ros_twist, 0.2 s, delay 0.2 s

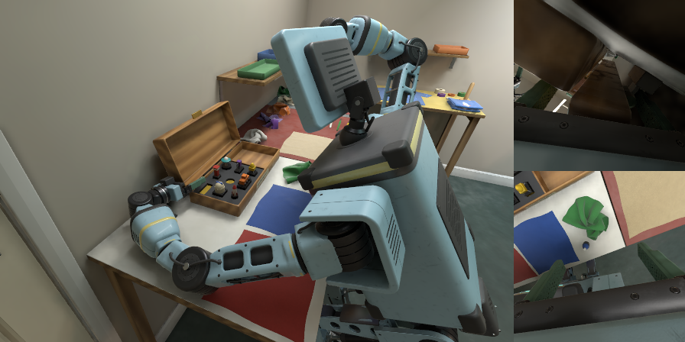R 347 -257 1110, 0 0 -100, 0 -100 0, 110. L 659 133 835, 0 -100 -9, 95 3 -31, 109. Base. Camera 60 650 1374, 44 -71 -55, -84 -54 3

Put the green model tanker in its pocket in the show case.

right_twist: {linear: {x: 0.000, y: 0.000, z: 0.000}, angular: {x: 0.00, y: 0.00, z: 0.00}}
right_gripper: {position: 0.110}
left_twist: {linear: {x: -0.002, y: 0.020, z: 0.004}, angular: {x: 0.00, y: 0.00, z: 0.00}}
left_gripper: {position: 0.108}
cmd_vel: {linear: {x: 0.000, y: 0.000}, angular: {z: 0.00}}
